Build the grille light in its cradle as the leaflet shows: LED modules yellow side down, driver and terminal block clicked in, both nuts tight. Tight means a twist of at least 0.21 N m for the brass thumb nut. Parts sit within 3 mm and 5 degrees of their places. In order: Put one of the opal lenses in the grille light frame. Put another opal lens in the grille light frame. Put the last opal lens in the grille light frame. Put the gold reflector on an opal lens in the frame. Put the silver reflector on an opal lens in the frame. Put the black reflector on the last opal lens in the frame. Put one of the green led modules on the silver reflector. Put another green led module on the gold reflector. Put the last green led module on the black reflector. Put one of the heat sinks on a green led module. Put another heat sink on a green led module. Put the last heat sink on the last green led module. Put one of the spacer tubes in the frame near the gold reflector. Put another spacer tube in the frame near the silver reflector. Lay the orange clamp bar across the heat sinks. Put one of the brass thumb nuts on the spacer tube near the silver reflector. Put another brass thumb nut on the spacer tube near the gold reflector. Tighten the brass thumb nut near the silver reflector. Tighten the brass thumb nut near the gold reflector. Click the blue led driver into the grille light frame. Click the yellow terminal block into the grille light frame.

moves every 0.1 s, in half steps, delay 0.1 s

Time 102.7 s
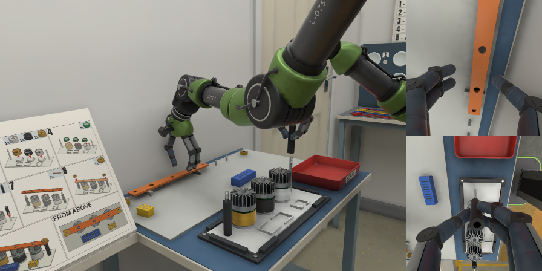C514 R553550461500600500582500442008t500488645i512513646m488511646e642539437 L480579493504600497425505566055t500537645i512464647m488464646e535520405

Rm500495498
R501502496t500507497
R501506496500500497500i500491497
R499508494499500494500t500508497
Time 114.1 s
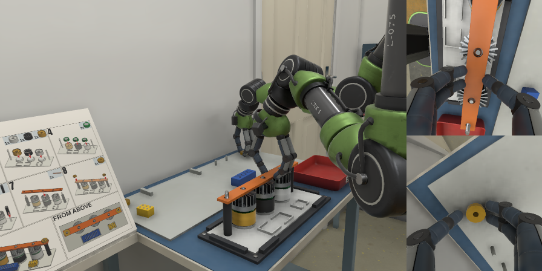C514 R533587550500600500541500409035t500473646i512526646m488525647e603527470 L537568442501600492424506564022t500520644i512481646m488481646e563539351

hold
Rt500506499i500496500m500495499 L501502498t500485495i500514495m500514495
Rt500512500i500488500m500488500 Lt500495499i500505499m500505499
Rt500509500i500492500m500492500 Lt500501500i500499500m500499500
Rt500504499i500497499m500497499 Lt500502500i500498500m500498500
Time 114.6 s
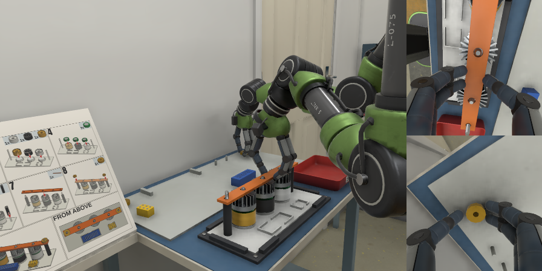C514 R533587550500600500541500409028t500477646i512523647m488522647e603527470 L537569442501600492424506564023t500521645i512481646m488481646e563539351

Rt500505497i500497498m500495498 Lt500503500i500497500m500497500
Rt500510496i500494498m500492497 Lt500503500i500496500m500496500
Rt500509496i500494498 Lt500507500i500492500m500492500
Rt500509497i500493498m500491497
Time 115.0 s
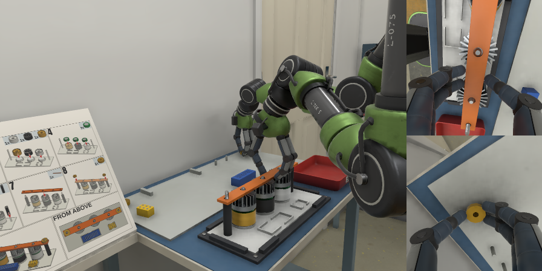C514 R533587550500600500541500409022t500481645i512519646m488520646e603527470 L537569442501600492424506564030t500524645i512478646m488478646e563539351

Rt500507498i500494499m500492498
Rt500505499i500496499m500493498 Li500497500
R502498497 L501500496t500501501m500499501
R502488494 L501488496
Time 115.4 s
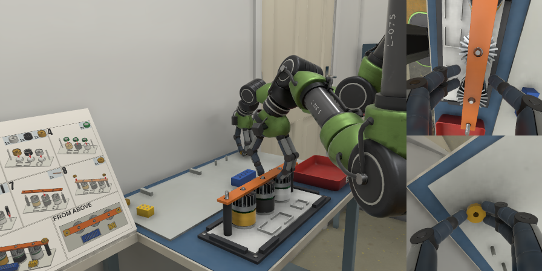C514 R533587550500600500541500409021t500481645i512519646m488520646e603527470 L537569442501600492424506564042t500530645i512471646m488471646e563539351

R503476485 L497476498500498500500
R510464458 L470468501500496500500
R518460427 L439468503500490500500
R523458399 L409480504500480503500
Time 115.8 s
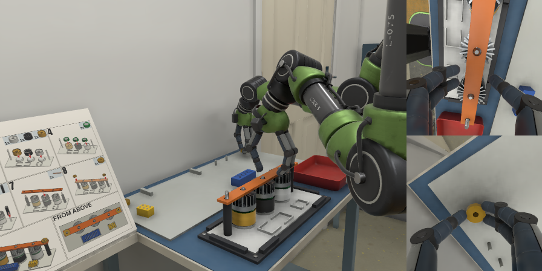C514 R533584547500600500541500409022t500481645i512519646m488520646e604529468 L536565442501600492423506563044t500531646i512470646m488470647e563539353

R526458381t500507498i500495499m500493498 L393496505502472504500
R529458373t500508497m500492497 L383510506502466504500
R528460370t500509497i500494498m500491497 L381516506502462504500
R528462370 L379520508502460504500
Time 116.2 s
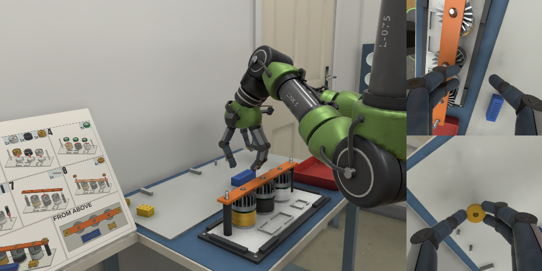C514 R538576528500600501541501409021t500481645i512519646m488520646e613535456 L518563443502600493414505551044t500531646i512470646m488470647e560539360

R528464370 L382522507504460505500
R529464369 L382524507504460505500
R529464369 L382524507504462505500
R529464369 L382526507502462504500
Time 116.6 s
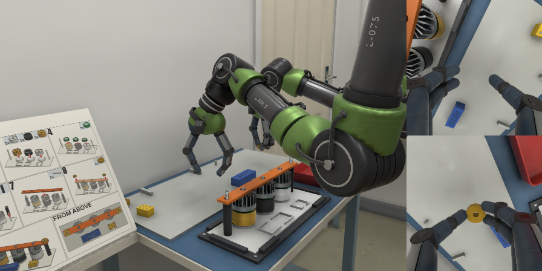C514 R543569506500600501541501409021t500481645i512518646m488519646e623538445 L497567445502600494404503529044t500531646i512470646m488470647e554538369

R528464368 L382526507504462505500
R528466368 L382526507504460505500
R529468369 L382526507504460505500
R527474375498498499500 L383526506503460502500
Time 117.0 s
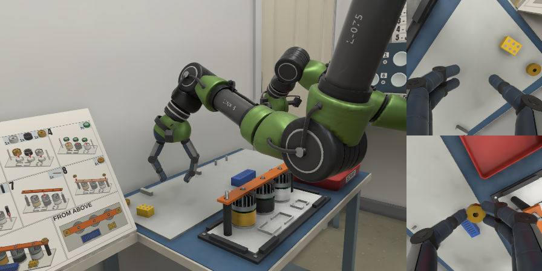C514 R548562484500600501541501409021t500481645i512518646m488519646e633539439 L476571447501600496400501506044t500531646i512470646m488470647e545535378

R524482387 L383528506503462502500
R518494412 L388532506503462502500
R512504442 L398534506503464502500
R506506467 L424532503503470502500
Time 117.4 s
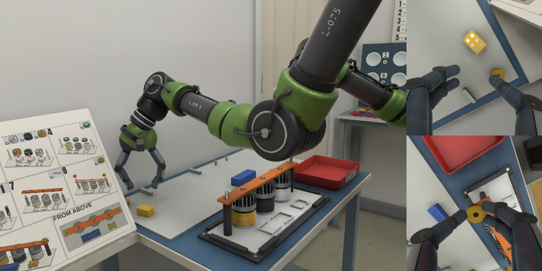C514 R553558464500600501542501409021t500481645i512518646m488519646e640539438 L455576448501600498402501482044t500531646i512470646m488470647e532528387

Rt500505498i500497499m500493498 L453526501502480504500
L480516498
L494506498500496503500
hold
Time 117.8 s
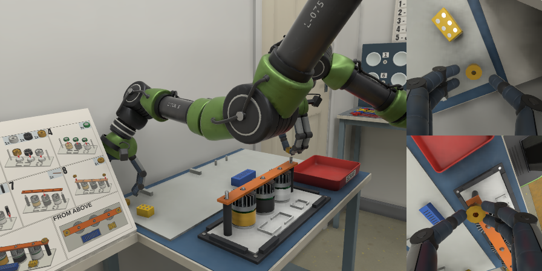C514 R553559461500600500542500409021t500481645i512519646m488519646e641539438 L444581449500600499405500468044t500531646i512470646m488470647e524523392

hold
hold
hold
hold
R501502496
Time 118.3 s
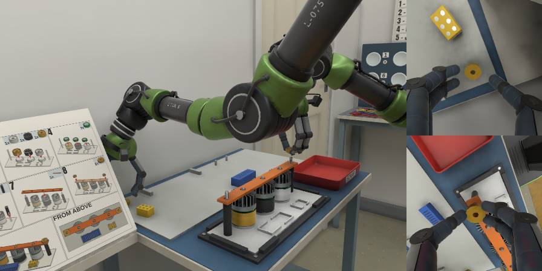C514 R553559461500600500542500409021t500481645i512519646m488519646e641539438 L444581449500600499405499468044t500531646i512470646m488470647e524522393

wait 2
R498502496 L501504496t500498499m500502499
R498504496 L501508496501500498500t500494499i500503500m500505499
L502512497t500498499i500501500m500501499
R501504496 L502514497t500495499i500504499m500504499
R501504496 L502514497503500500500t500500501i500502500m500500501
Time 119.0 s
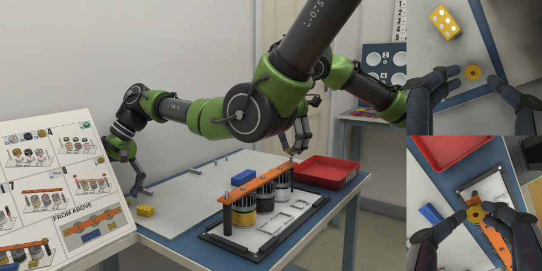C514 R553560461500600500542500409021t500481645i512519646m488519646e641539438 L444582449500600499405500468038t500527645i512472646m488473646e524522393

R501506496 L502512497t500498500m500502500
L502514497t500494499i500505500m500505500
R499506494 L501514496t500501500i500500501m500500501
R499506494 L501514496m500499501
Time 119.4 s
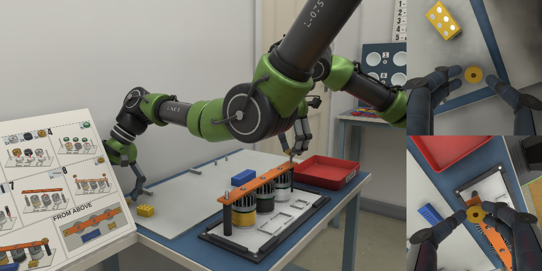C514 R553560461500600500542500409021t500481645i512519646m488519646e641539438 L444584450501600500405501468033t500525645i512474646m488475646e524522392

R501508496 L501512496m500497500
R501510496 L502508497i500499500
R501512496
R501512496
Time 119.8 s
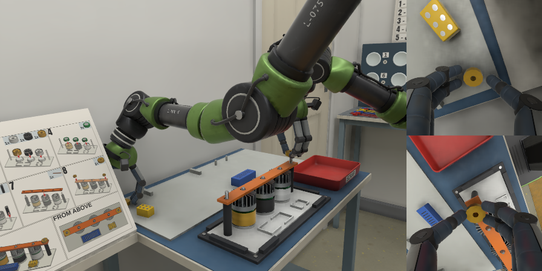C514 R553561461500600500542500409021t500481645i512519646m488519646e641539438 L444587449501600500405501468036t500527645i512474647m488474647e524522392

R501512496
R500512497
R500514497
R501512496
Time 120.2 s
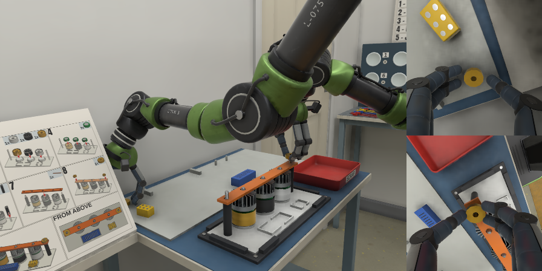C514 R553563460500600500542500409021t500481645i512519646m488519646e642539438 L444587450501600500405501468036t500527645i512474647m488474646e524522392

R501508496
Rt500507499i500496499m500493498
Rt500508498i500495499m500492498
Rt500509497i500494498m500491497
hold
hold
L501500496
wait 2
R500500497 L501500496
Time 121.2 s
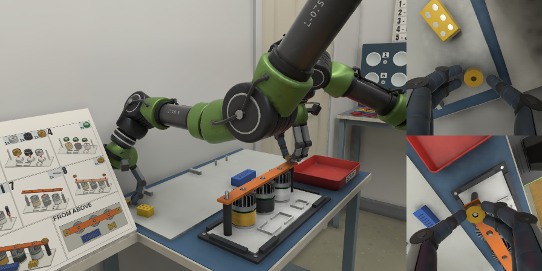C514 R553565461500600500542500409021t500481645i512518646m488519646e643539438 L444587449501600500405501468036t500527645i512474647m488474646e524522392

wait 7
Rt500507498i500496499m500493498 Lt500497500i500504500m500503500
Rt500503499i500498499m500497499 Lt500489500i500512500m500511500
Rt500499500i500501500m500501500 Lt500489500m500511500
Rt500498500i500502500m500502500 Lt500498500i500502500m500502500
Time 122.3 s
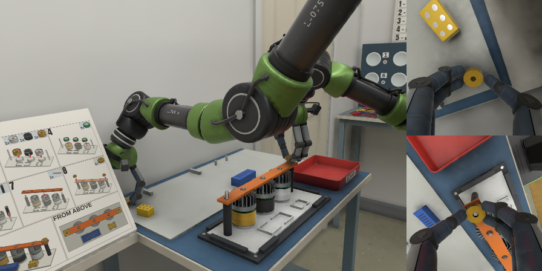C514 R553564461500600500542500409022t500480645i512519646m488520646e643539438 L444587449501600500405501468025t500521645i512480647m488479647e524522392

Rt500497500i500503500m500503500 Lt500497498i500503498m500501499
Rt500496500i500504500m500504500 Lt500493497i500506497m500505498
Rt500495500i500505500m500504500 L501500496t500491496i500507497m500506498
Lt500490497i500508498m500508498
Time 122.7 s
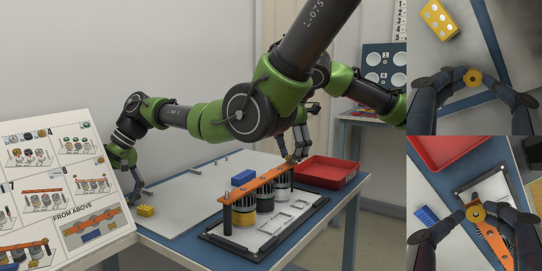C514 R553564461500600500542500409029t500477645i512522646m488523646e643539438 L444587449501600500405501468022t500520645i512481646m488480646e524522392

Rm500502500
Rt500498500
Li500509497
hold
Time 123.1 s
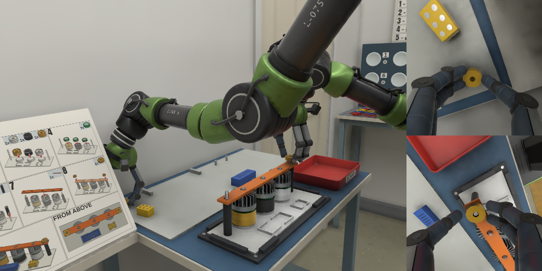C514 R553564461500600500542500409035t500473645i512525646m488526646e643539438 L444587449501600500405501468021t500519645i512481647m488481646e524522392

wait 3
R502500497
hold
hold
R502502497
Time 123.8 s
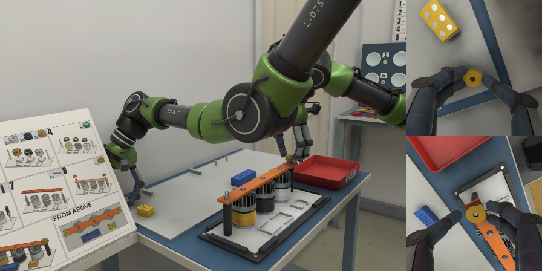C514 R553564461500600500542500409036t500473645i512525646m488526646e643539438 L444587449501600500405501468021t500519645i512481646m488481646e524522392

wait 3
R501496496 L502494497
R501486496e484486498 L502484497e483466520
R501474496e484472498 L502472497e483452520
R501460496e486458500 L501460496e482438519
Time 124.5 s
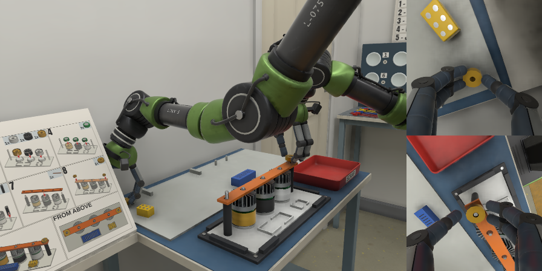C514 R553563461500600500542500409036t500473645i512525646m488526646e643538438 L444586449501600500405501468021t500519645i512481646m488481646e524522392

R501450496e483454500 L501448496e482434519
R501438496e478452499 L501436496e483432517
R501442496e478452499 L501440496e484432518
R501448496e481452499 L501446496e483432520
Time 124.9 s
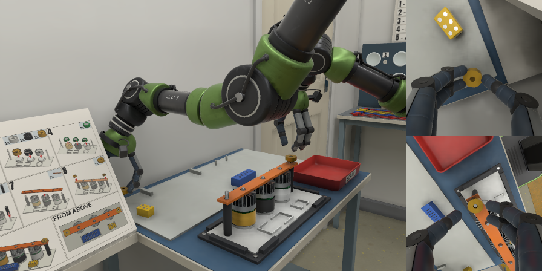C514 R553555461500600500542500409036t500473645i512525646m488526646e643530438 L444577449500600500405501468021t500519645i512481646m488481646e524514392

R500454497e483452500 L503454495e483432520
R500454497e483450500 L503452495e483430520
R501452496e483450500 L503450495e483430520
R501450496e483450500 L501448496e481430521
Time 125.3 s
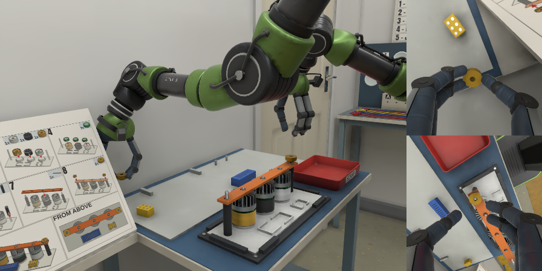C514 R553545461500600500542500409036t500473645i512525646m488526646e642522438 L444568449501600500405501468021t500519645i512481646m488481646e524505392

R501452496e483452500 L501450496e481430521
R501452496e483452500 L501450496e481430521
R499452494e483452500 L501450496e481430521
R499450494e483450500 L502450497e481430521
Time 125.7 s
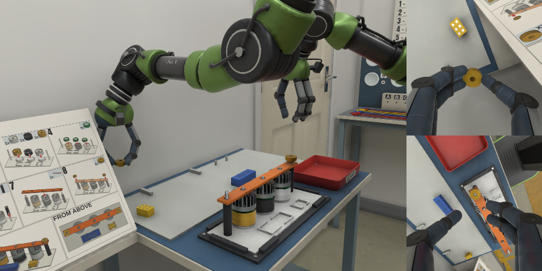C514 R553536461500600500542500409036t500473645i512525646m488526646e643513438 L444559449501600500405501468021t500519645i512481646m488481646e524496392

R501452496e483450500 L502450497e481428521
R501452496e483450500 L502450497e481428521
R501450496e483450500 L501448496e481428521
R501450496e483450500 L502450494e481428521
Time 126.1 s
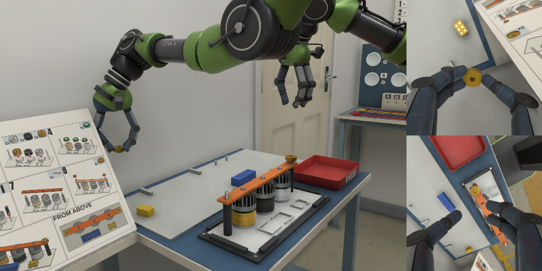C514 R553527461500600500542500409036t500473645i512525646m488526646e643504438 L444550450501600500405501468021t500519645i512481646m488481646e524487392

R501452496e483450500 L502450494e481428521
R501458496e486450500 L501456496e479428522
R501466496e487454498 L501464496e478430524
R501478496e486468500 L501476496e478444524
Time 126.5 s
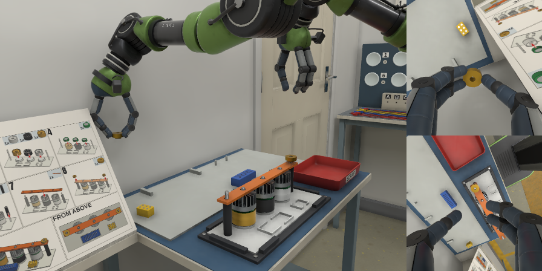C514 R553519461500600500542500409036t500473645i512525646m488526646e643494438 L444541449501600500405501468021t500519645i512481646m488481646e524478392

hold
hold
hold
R499512494500494500500 L510492490
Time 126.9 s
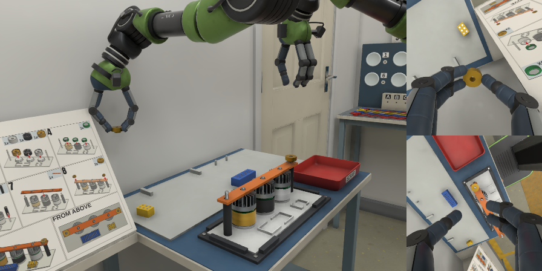C514 R553516461500600500542500409036t500473645i512525646m488526646e643490438 L444538449501600500405501468021t500519645i512481646m488481646e524474392

R499528494498488499500 L522488483
R500556493498474496500 L546494466500498500500
R500580493498462496500 L570502449500496500500
R500594493498452496500 L590514439500496500500
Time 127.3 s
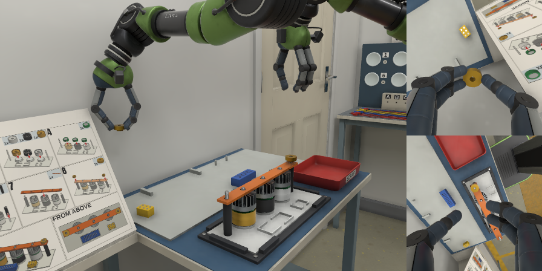C514 R553520461501600499548499413036t500472645i512526646m488526646e645490438 L447537447500600500405501467021t500519645i512481646m488481646e527477389

R501600496496448495500 L597522432500496500500t500492498m500508497
R499600494496448495500 L600530431500496500500
R499602494493448495500 L599534430498496499500
R498602496493448495500 L597534432498496499500
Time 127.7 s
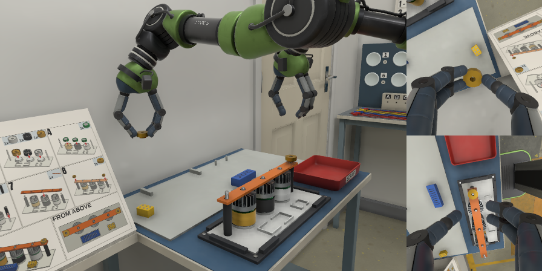C514 R553537461506600498572495431036t500472645i512526646m488526646e650489436 L464540437500600501406500465021t500520645i512482646m488481646e542486377

R498598496494450498500 L597534432500494500500
R498578496496462499500 L600536431
R499554494496474499500 L599538430500496500500
R499528494 L597540432498496499500
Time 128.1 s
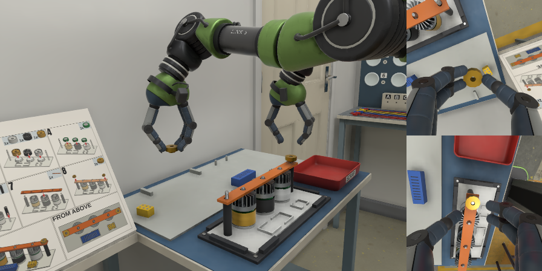C514 R553554461509600496589490456036t500472645i512526646m488526646e650489435 L481546425499600500407500462021t500520645i512482646m488481646e556490363

R501514496500494500500 L596540433498496499500
L592542436501496498500
L583544441501496498500
L563540456501496498500
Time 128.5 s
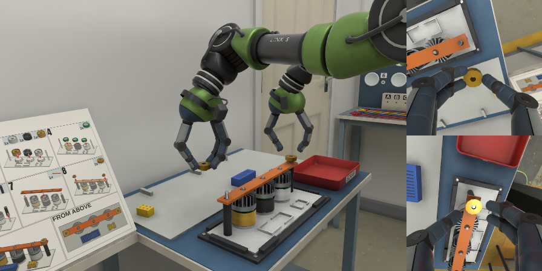C514 R553558460510599496592490461036t500472645i512526646m488526646e649489435 L498553414499600500408499460021t500520645i512482646m488481646e567490349

R501500496 L540532472
L519520484500498500500
hold
hold
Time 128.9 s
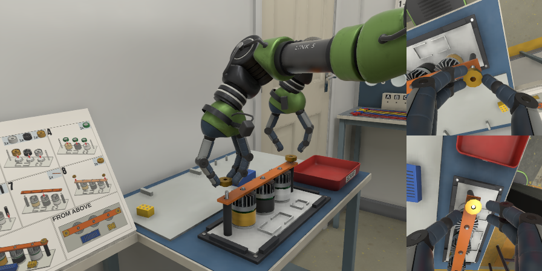C514 R553558460510599496592490461036t500472645i512526646m488526646e649489435 L507559408500600500409500458021t500520645i512482646m488481646e571489341

hold
hold
R501502496
R501506496 L503502495
R501510496 L503506495
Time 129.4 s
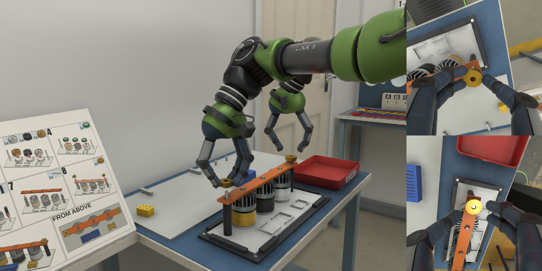C514 R553558460510599496592490461036t500472645i512526646m488526646e649489435 L507559408500600500409500458021t500520645i512482646m488481646e571489341

R501514496 L503508495
R501514496 L503508495t500491497i500507498m500507498
R501514496 L502508497
R501516496 L501508496
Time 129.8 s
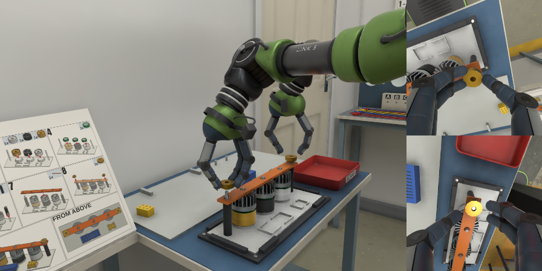C514 R553560460510599496592489461036t500472645i512526646m488526646e649490435 L507560408500600500409500458021t500520645i512482646m488481646e571489341

R501516496 L501510496
R501516496 L501510496
R500514497 L500512497
R500514497 L501512498
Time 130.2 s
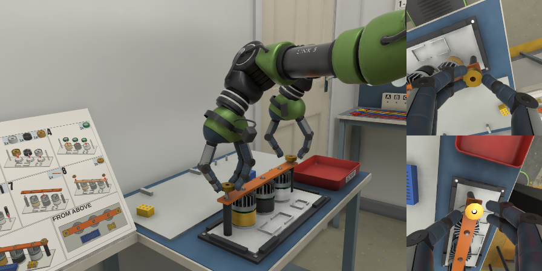C514 R553562460510599496592490461036t500472645i512526646m488526646e648490435 L508561408500600500409500458021t500520645i512482646m488481646e571489341

L501514498
R500498497 L500500497
hold
hold
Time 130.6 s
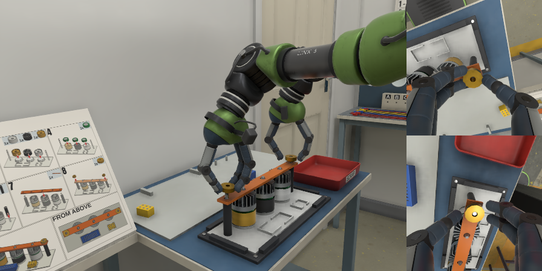C514 R553564460510599496592490461036t500472645i512526646m488526646e648490435 L508562408499600500409500458021t500519645i512482646m488482646e571489341

R501500496
hold
hold
L502494497
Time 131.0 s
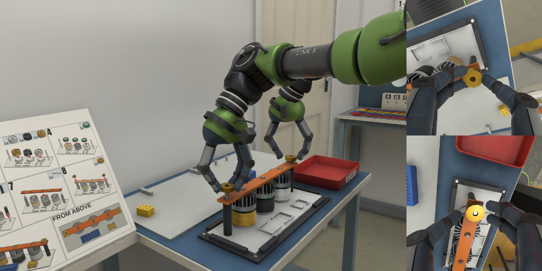C514 R553563461510599496592490461036t500472645i512526646m488526646e648490435 L507562408500600500409500458021t500519645i512481646m488481646e571489341

L502488497
L501488498
hold
hold
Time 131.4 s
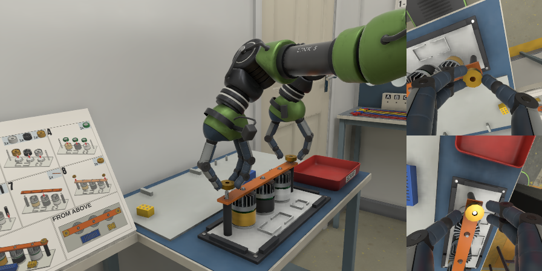C514 R553563460510599496592490461036t500472645i512526646m488526646e648490435 L508560408500600500409500458021t500519645i512481646m488481646e571489341

hold
hold
L500506497
L500510497
L500514497
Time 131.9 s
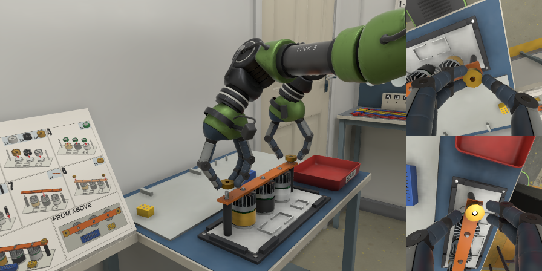C514 R553563460510599496592490461036t500472645i512526646m488526646e648490435 L507560408500600500409500458021t500519645i512481646m488481646e571489341

L500514497
L500514497
L500514497
L501516496
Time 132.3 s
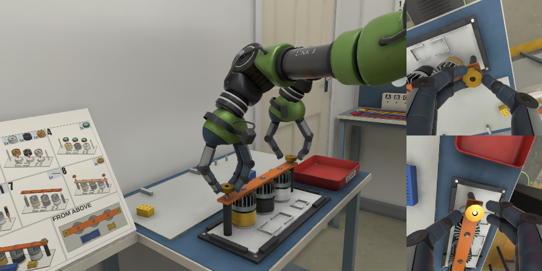C514 R553563460510599496592490461036t500472645i512526646m488526646e648490435 L507562408500600500409500458021t500519645i512481646m488481646e571489341

L501516496
hold
hold
hold
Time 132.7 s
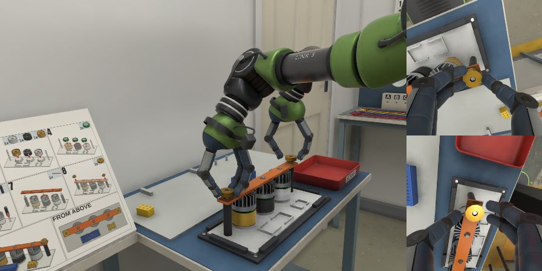C514 R553563461510599496592490461036t500472645i512526646m488526646e648490435 L507564408500600500409500458021t500519645i512481646m488481646e571489342

Ri500501500 L502504497t500494498i500505498m500505498
Rt500503500i500498500m500498500 Lt500499500i500501500m500501500
Lt500501500i500499500m500499500
Rm500498500 Lt500502500i500497500m500497500
Rt500499501i500501501m500500501 Lt500503500i500496500m500496500
Rt500502500i500499500m500499500 L500502497i500497500m500497500
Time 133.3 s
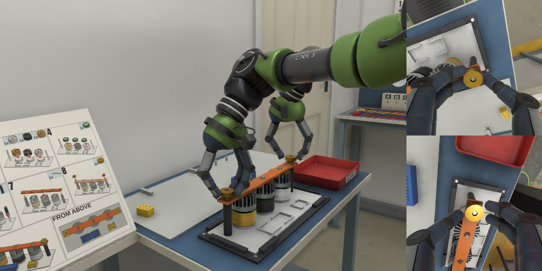C514 R553563460510599496592490461032t500475645i512524646m488524646e648490435 L507564408500600500409500458025t500522645i512480646m488479646e571489342

Rt500500501i500500501 Lm500499500
Ri500499500m500499500 Li500499500m500499500
L500502497502500497500t500501500i500499500
R501506496 L500502497505498486500
R501510496 L497504498508484481500
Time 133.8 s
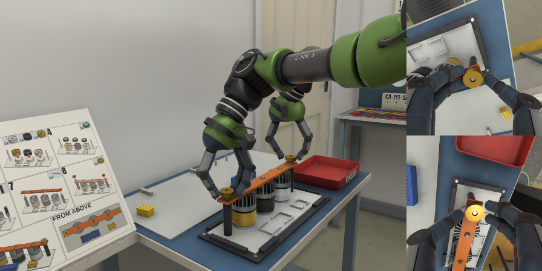C514 R553563460510599496592490461032t500475646i512524647m488524647e648490435 L507564408500600500409500458030t500524645i512477646m488477646e571489342

L498504496509452484500
L501502496506420492500
L503502495501398498500
L502500497500392500500
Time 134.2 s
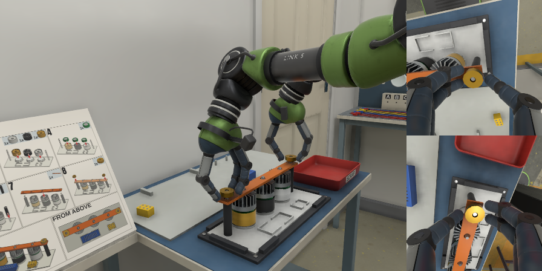C514 R553564460510599496592490461032t500475646i512524647m488524647e648490435 L507565408508599507422511438031t500524645i512477647m488477646e569490346

L502502494498390499500
L503502495498390499500
L503502495498390499500
R499502494 L502500497498402499500
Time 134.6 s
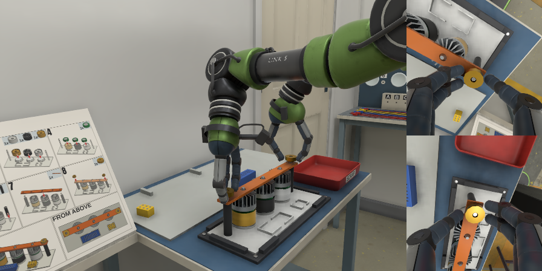C514 R553564460510599496592490461032t500475646i512524647m488524647e648490435 L508565408502599511478511403031t500524645i512477647m488477646e566490351

L501500496500436500500
L501502496500470500500
L501502496
hold
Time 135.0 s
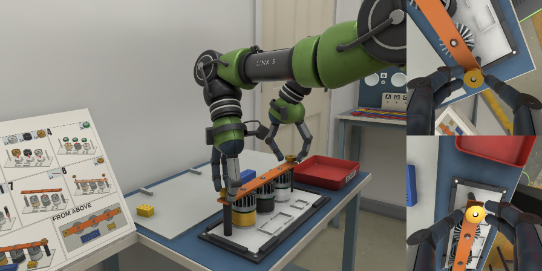C514 R553565460510599496592490461032t500475646i512524647m488524647e648490435 L508565408497599510522510403031t500524645i512477647m488477646e564491354

hold
Rt500506499i500495500m500495500 Lt500496500i500505500m500504500
R501502498500506500500 L500500497500506500500
R501502498500540500500i500495500m500495500 L498500499500540500500t500496500i500505500m500504500
